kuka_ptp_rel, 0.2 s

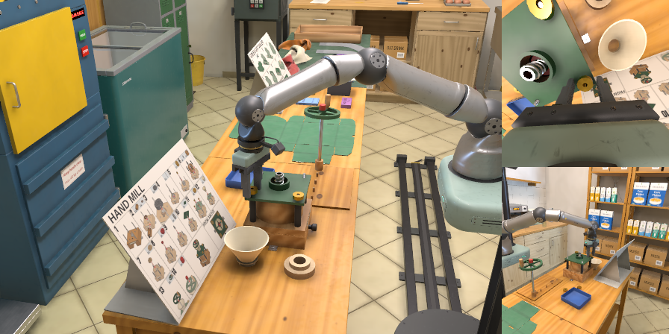R joints -9 61 41 54 -36 75 -117, 658 300 163, 0 0 -100, 36 93 0, 42. Torso joints 576. Base. Camera 382 1473 851, 20 -87 -46, -98 -22 -2

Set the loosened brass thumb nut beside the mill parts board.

PTP_REL {A1 -1.49, A2 -0.75, A3 -3.66, A4 -0.37, A5 3.30, A6 -0.53, A7 24.04}
